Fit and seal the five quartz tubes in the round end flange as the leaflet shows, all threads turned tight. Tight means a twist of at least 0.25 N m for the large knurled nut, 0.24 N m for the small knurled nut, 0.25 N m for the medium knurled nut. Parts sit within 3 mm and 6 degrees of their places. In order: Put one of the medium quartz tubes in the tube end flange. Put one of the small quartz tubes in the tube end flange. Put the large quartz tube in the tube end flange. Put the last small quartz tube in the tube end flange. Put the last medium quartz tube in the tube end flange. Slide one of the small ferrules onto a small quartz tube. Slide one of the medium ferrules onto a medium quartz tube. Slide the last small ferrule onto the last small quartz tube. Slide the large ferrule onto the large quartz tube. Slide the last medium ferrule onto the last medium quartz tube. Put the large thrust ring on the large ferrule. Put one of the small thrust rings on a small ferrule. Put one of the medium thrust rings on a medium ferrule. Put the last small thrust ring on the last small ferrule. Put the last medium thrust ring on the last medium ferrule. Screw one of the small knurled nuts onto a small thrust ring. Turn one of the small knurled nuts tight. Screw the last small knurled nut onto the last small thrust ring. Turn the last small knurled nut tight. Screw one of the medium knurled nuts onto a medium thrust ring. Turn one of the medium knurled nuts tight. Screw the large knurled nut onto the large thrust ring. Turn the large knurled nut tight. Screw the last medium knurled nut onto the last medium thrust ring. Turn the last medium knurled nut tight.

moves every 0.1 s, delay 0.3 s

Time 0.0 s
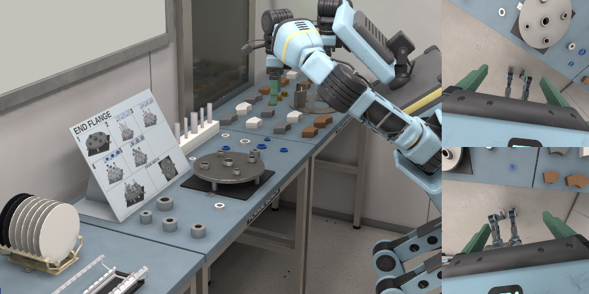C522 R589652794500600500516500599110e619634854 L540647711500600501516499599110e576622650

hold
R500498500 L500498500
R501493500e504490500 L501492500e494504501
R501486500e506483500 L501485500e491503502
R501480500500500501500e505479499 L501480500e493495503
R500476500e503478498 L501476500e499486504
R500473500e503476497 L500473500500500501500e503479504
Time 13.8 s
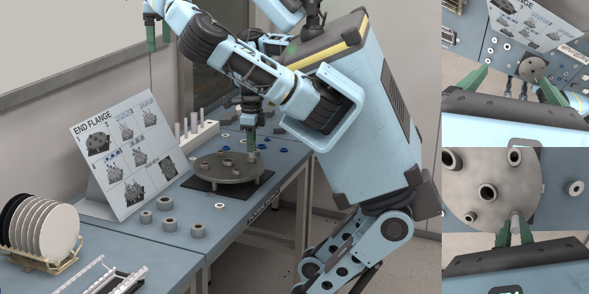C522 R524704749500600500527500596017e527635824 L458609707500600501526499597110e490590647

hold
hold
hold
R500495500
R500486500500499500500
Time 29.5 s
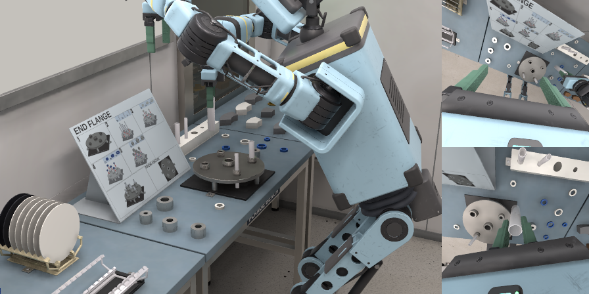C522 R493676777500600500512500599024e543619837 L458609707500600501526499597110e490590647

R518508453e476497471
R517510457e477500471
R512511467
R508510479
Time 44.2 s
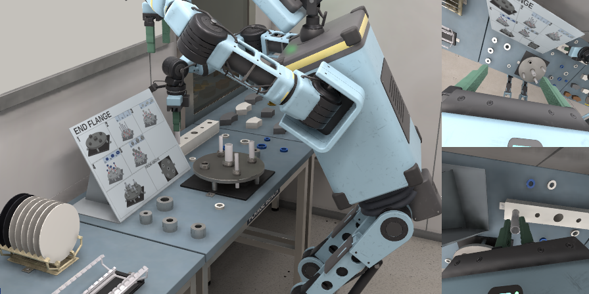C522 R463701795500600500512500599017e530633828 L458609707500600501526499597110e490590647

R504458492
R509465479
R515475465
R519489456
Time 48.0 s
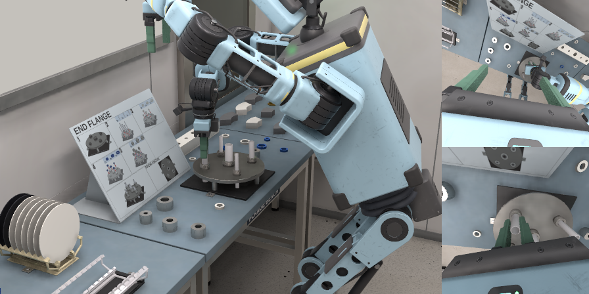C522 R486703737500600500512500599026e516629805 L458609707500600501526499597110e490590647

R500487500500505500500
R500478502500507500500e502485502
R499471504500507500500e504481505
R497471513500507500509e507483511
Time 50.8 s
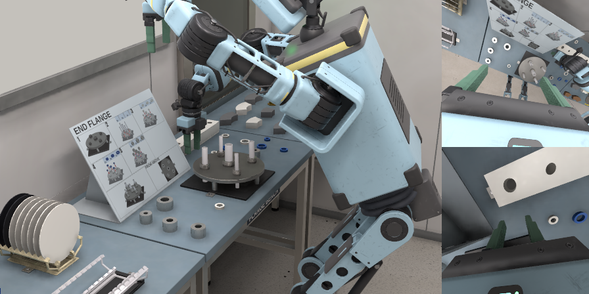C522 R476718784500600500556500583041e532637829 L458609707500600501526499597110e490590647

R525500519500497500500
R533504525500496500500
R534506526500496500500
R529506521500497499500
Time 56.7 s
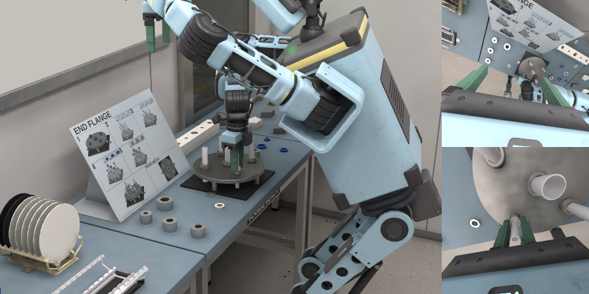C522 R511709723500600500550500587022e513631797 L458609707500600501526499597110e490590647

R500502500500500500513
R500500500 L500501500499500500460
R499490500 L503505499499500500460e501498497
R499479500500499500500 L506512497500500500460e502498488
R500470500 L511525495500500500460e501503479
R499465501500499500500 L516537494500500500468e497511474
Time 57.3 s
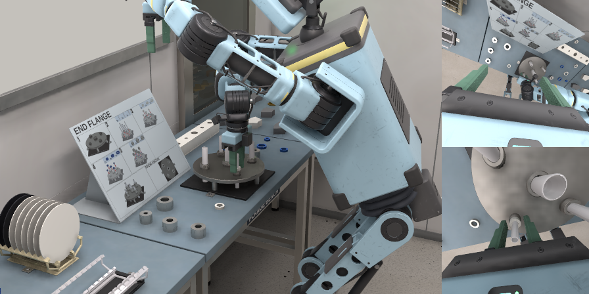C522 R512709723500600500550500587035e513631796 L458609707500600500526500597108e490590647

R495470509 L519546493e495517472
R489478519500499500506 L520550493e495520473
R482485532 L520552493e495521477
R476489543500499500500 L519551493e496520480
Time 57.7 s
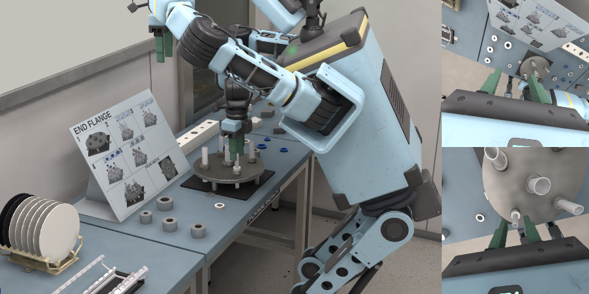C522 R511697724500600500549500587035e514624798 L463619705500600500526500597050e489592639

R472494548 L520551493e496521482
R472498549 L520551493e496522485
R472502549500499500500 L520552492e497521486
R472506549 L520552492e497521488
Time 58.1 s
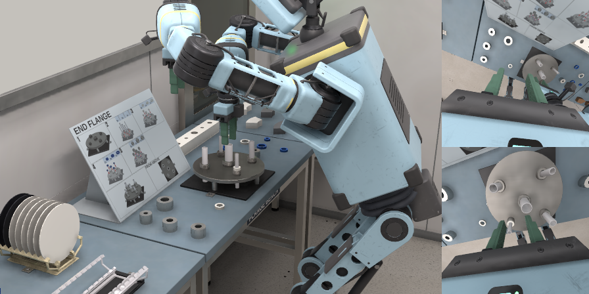C522 R504689737499600500547500588041e520620811 L471642702499600500526500597047e487600629

R471509549 L520551493e497520490
R472512548501499500500 L520551493
R473515547 L520551493
R473516547500499501500 L520551493
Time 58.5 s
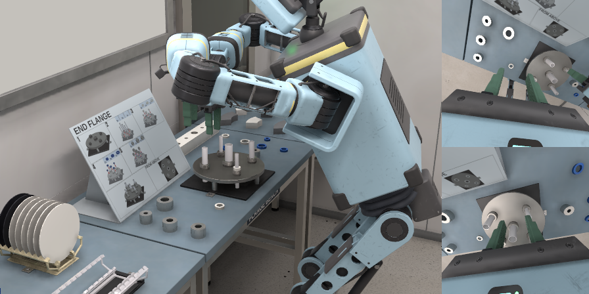C522 R492690758500600499546501589041e529622825 L480664699499600500526500597047e486610623

R473517546 L520550492e497523497
R473518547 L521551492e497523500
R473517546501499501500 L520549493
R473519546 L519547493501501499500
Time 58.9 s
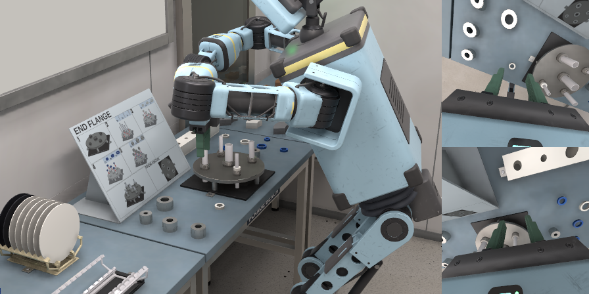C522 R481696779500600500545500589041e535627832 L489687696500600500526501597047e484620621

R472517547 L513537495
R473518546500499500500 L507526497
R474520543 L502512500
R476523540500499501500 L501504500
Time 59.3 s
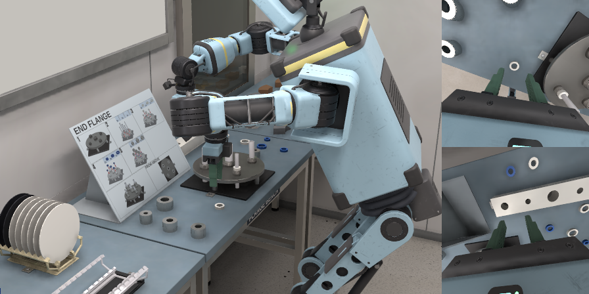C522 R469704800500600500544500590041e536632833 L497709693500600500526500597047e483632621

R483522528
R490519515
R495511505
hold
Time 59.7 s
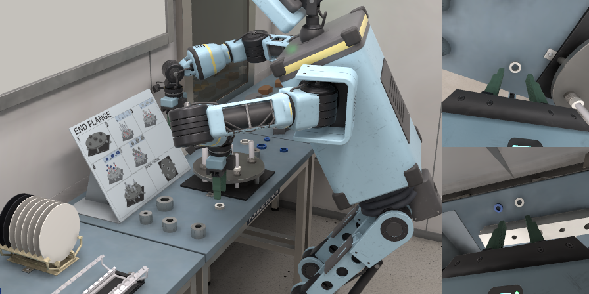C522 R459713820501600499543500590041e532639829 L499716692500600500526500596047e483636621

hold
hold
hold
R500500500 L499505500
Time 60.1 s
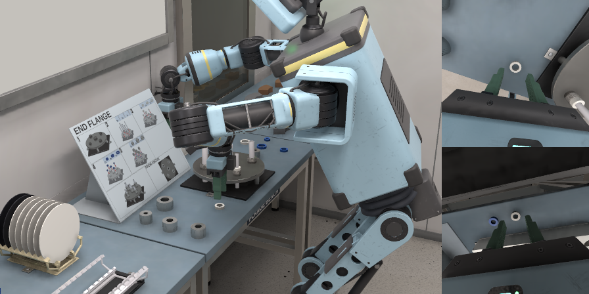C522 R456718824500600500543500590041e530643826 L499716692500600500526500596047e483636621

L499512500
L499517501
L499519501e498508506
L499517500
L500513500
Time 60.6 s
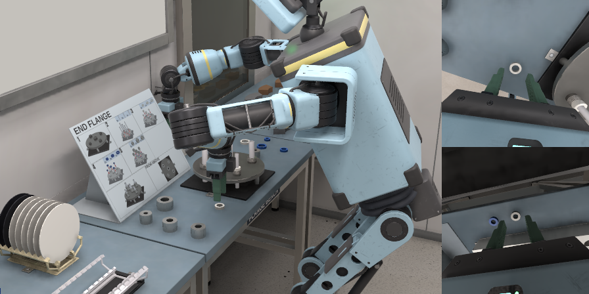C522 R456718824500600500543500590041e530643826 L499718692500600500526500596047e483638621

L500507500
hold
hold
L500500500500500500476
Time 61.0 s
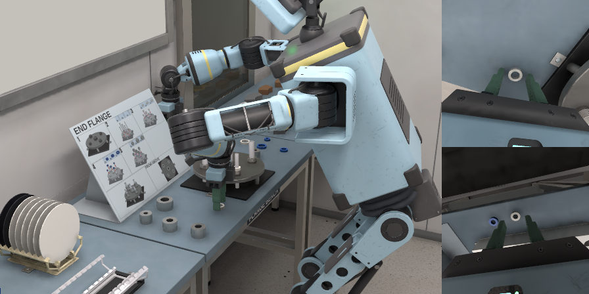C522 R456718824500600500543500590041e530643827 L499725692500600500526500596047e482641623

hold
hold
hold
hold
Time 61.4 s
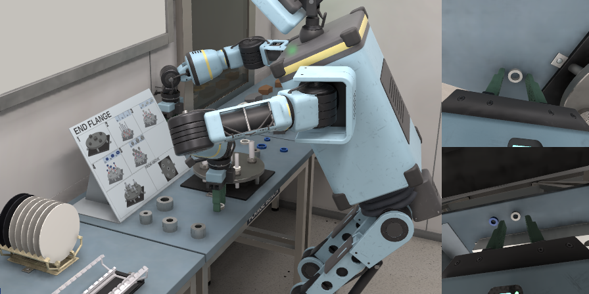C522 R456718824500600500543500590041e530643827 L499726692500600500526500596037e482641623

hold
L500492500500500500494
L500482502
L497470508
L495463516
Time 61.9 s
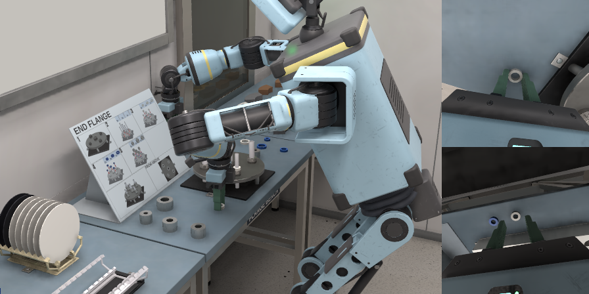C522 R456718824500600500543500590041e530643827 L499726692500600500526500596028e482641623

L494462525499500500500
L492463531
L490465536e493478532
L489468539
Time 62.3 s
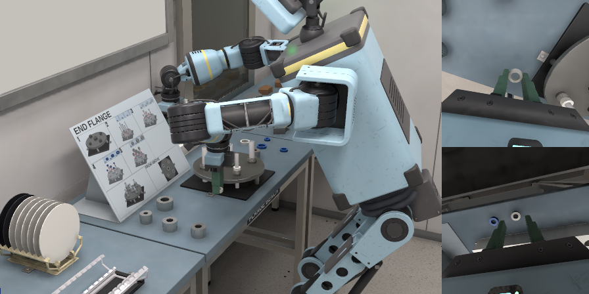C522 R456718824500600500543500590041e530643827 L497712697500600500526500596028e482635625

L488472541
L488477543
L488485544
L489493541
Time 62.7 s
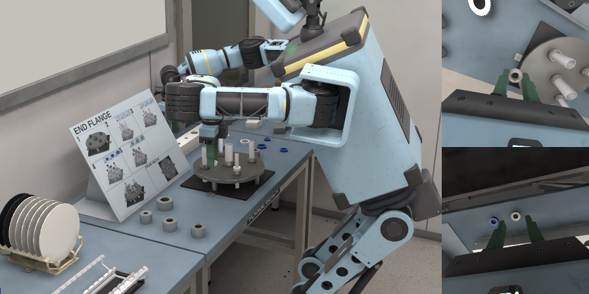C522 R456718824500600500543500590041e530643826 L493697713500600500526500596028e479626638

L491500533
L494504521
L497504510
hold
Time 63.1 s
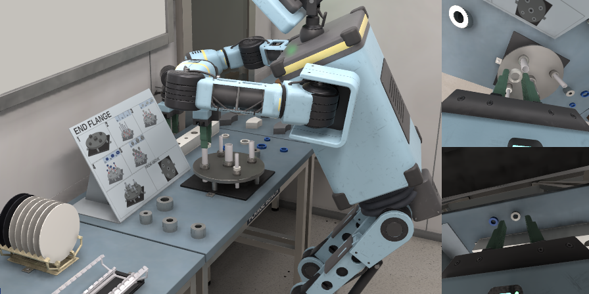C522 R456718824500600500543500590041e530643826 L488692731501600499526500596028e478624655

hold
hold
hold
R500508500 L500502500
R500516500 L500505499e500499500
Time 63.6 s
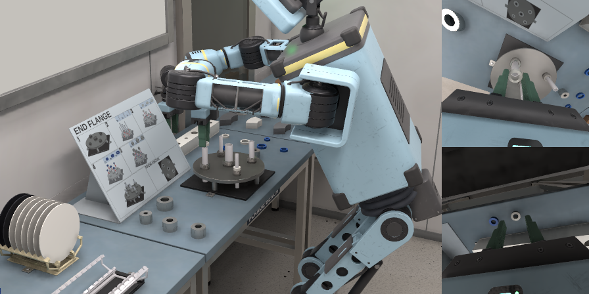C522 R456718824500600500543500590041e530643826 L487693735500600500526500596028e478626660

R500519500 L500507499
R500517500 L500508500
R500510500 L500511500
R500504500 L500514500
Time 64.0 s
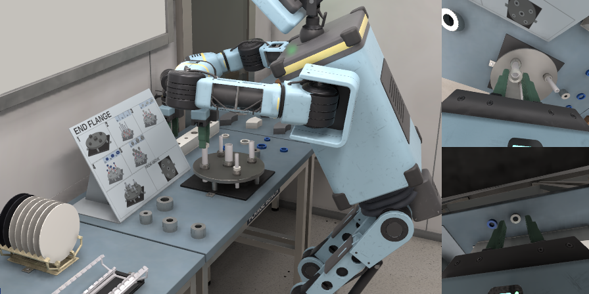C522 R456723824500600500543500590041e530645826 L487694735500600500526500596028e478626660

L500519500
L500523500
L500522500
L500518501
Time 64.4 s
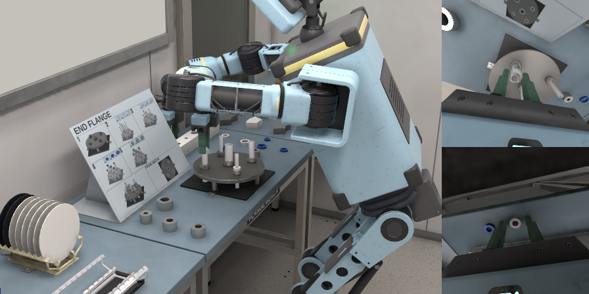C522 R456726824500600500543500590041e529647824 L487700735500600500526500596028e478628661

L500511500
hold
hold
hold
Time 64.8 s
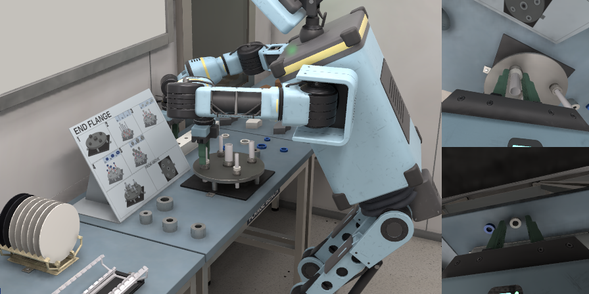C522 R456726824500600500543500590041e529648824 L487708735500600500526500596028e478633662

hold
R500500500500500500476 L500502500500500500513
hold
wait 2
L500499500
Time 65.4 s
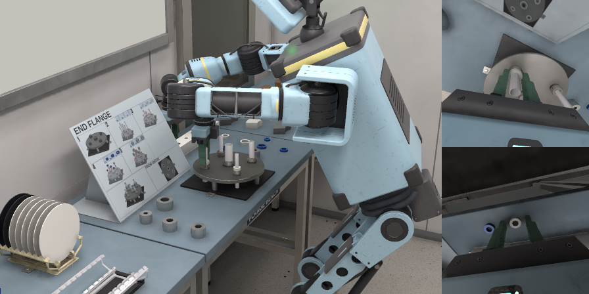C522 R456726824500600500543500590033e529648824 L487708735500600500526500596028e478634662

R500500500500500500494
R500495500 L500494500
R500486499e501488504 L500486500
R504475495 L500473500
R510465487 L500461499
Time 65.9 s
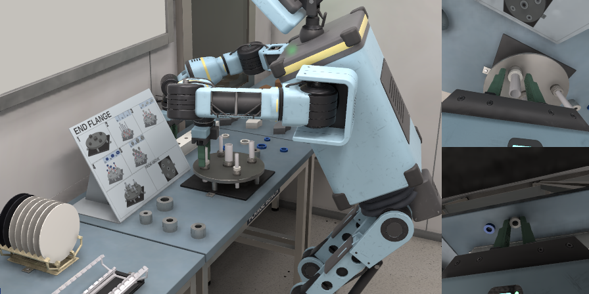C522 R456726824500600500543500590022e529647824 L487709735500600500526500596041e478634662

R517460478 L497456495500500500512e501474490
R522463471 L492462487e501477483
R526468465 L484472476e501482474
R527474462 L477485465
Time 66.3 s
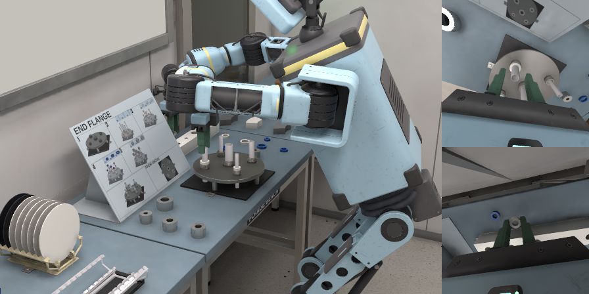C522 R459714820500600500543500590022e532640829 L487695735500600500526500596042e478628660

R529479459 L472494457
R530483458 L471501455
R531486458500500499500 L471504455
R532490457 L471504456
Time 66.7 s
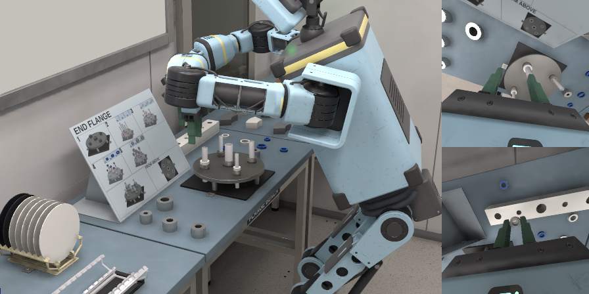C522 R470701804499600500543500590022e538631835 L479685723500600500526500596053e478621649

R531493456 L471504456e510501462
R531494456e493492493 L471504455
R531495457e491492491 L472502456
R530496459e488493487 L473500458
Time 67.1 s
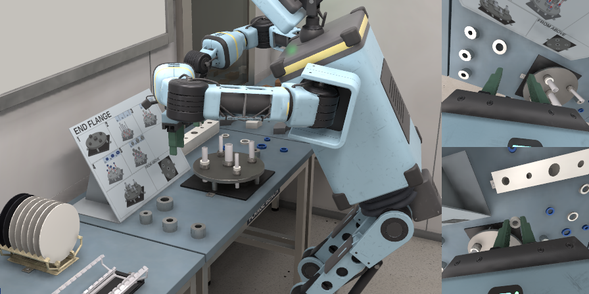C522 R483695786499600501543500590022e540627836 L466686703500600500526500596053e481623630

R526498465 L477501464
R518501474499500499500 L483503474
R511503485 L490503485
R504502495 L496501495
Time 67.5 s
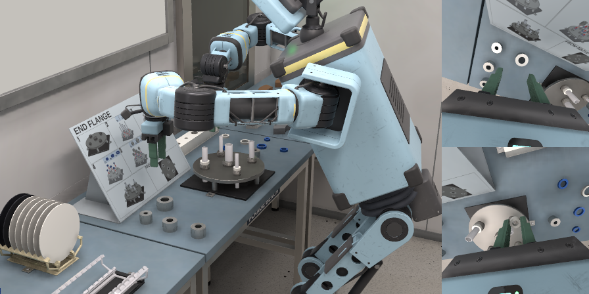C522 R496693767499600501543500590022e536624832 L454687684500600500526500596053e486624616

hold
hold
hold
hold
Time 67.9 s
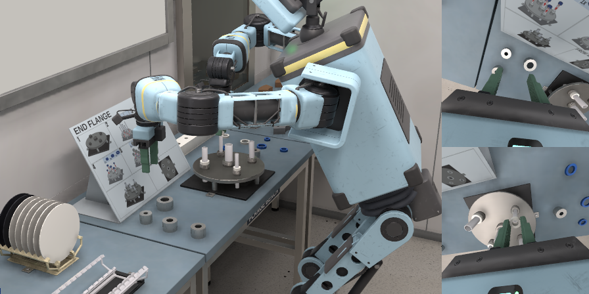C522 R500694762500600500543500590022e533624829 L451688679500600500526500596053e488625612

R500501500
R500503499
R500505499
R500507500
R500511500
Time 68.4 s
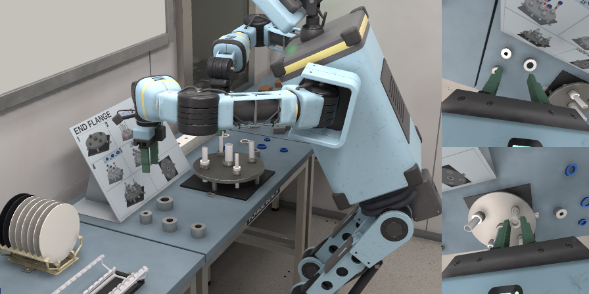C522 R500694762500600500543500590022e533624829 L451688679500600500526500596053e487625612

R500515500
R500520500
R500523500
R500522500
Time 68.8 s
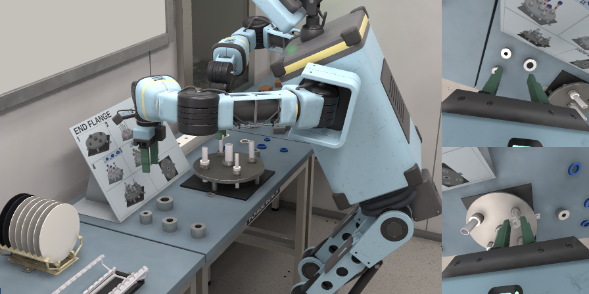C522 R500698762500600500543500590022e532626829 L451688679500600500526500596053e487625612

R500518500
R500510500
R500503500
hold
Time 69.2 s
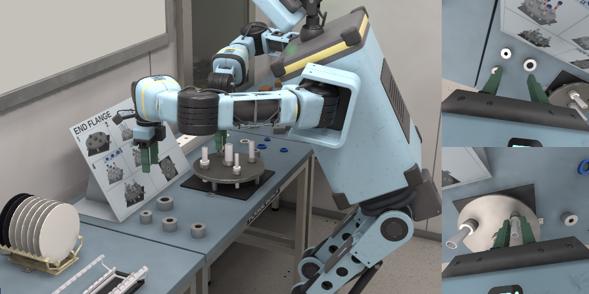C522 R500707762500600500543500590022e531631828 L451688679500600500526500596053e487625612

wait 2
R500502500500500500513
hold
R500501500
hold
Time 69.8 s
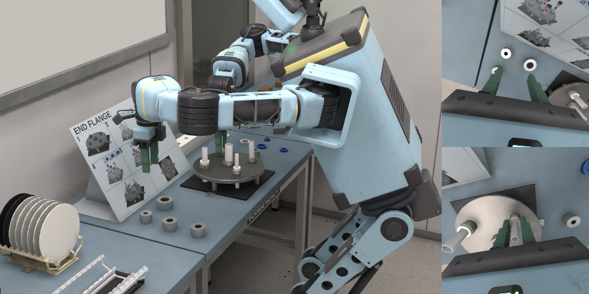C522 R500709762500600500543500590022e531632828 L451688679500600500526500596053e487625612

R500495500
R500487500
R500476500e501484500
R500467500
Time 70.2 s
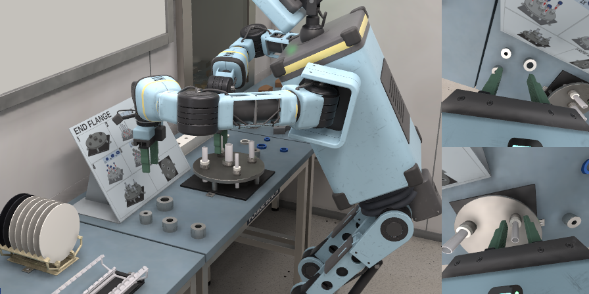C522 R500709762500600500543500590035e531633828 L451688679500600500526500596053e487625612

R501466504
R503471511
R508480523500500499519
R513488536
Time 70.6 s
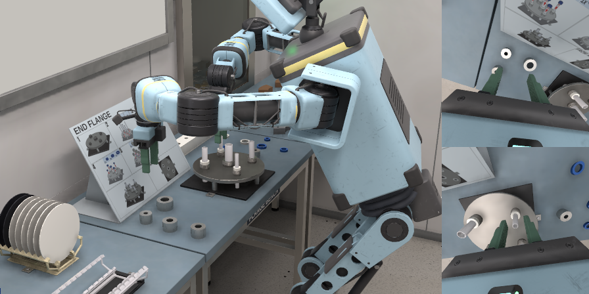C522 R500698762499600500543500590035e532627829 L451688679500600500526500596053e487625612

R517497544e538497530
R518506547
R516513545
R516519544
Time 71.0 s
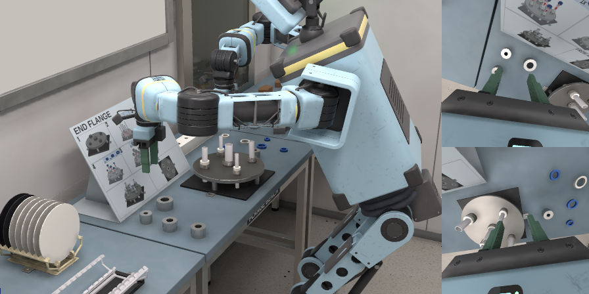C522 R504690774500600500543500590054e541623837 L451688679500600500526500596053e487625612

R516522543
R515525542
R514527541501500501500
R514528541e536510510
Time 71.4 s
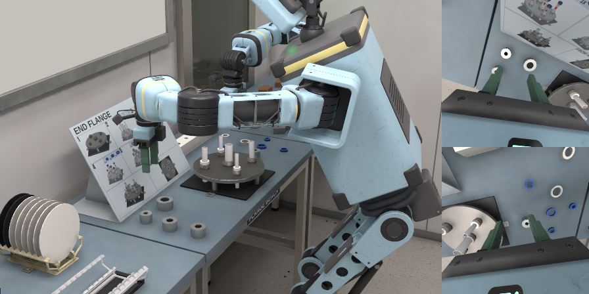C522 R512696793500600500543500590054e559626849 L451688679500600500526500596053e487625612

R514527540e533509507
R513526538e530509505
R511523531e522506503
R508518521500500500500
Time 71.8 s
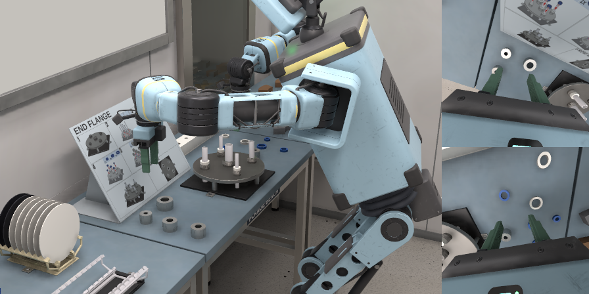C522 R518708811500600500543500590054e576632855 L451688679500600500526500596053e487625612

R504511512
hold
hold
hold
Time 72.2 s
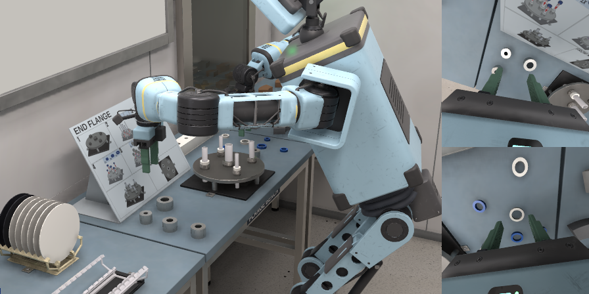C522 R523717823500600500543500590054e586635856 L451688679500600500526500596053e487625612

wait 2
R499508500
R499516499
R500519499
R500518500
